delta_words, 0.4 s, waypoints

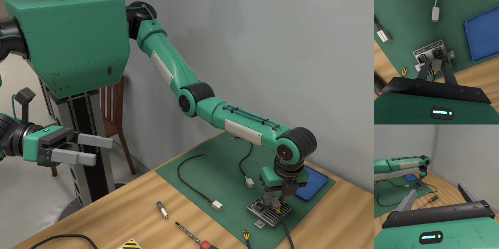R -176 342 452, 99 15 -5, 0 -36 -93, 110. L 246 592 559, -2 99 13, 98 0 18, 36. Camera 1499, 0 53 85, 100 0 0

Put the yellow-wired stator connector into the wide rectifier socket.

R right 0 L down 6 near 2 tipaway 0 close 5
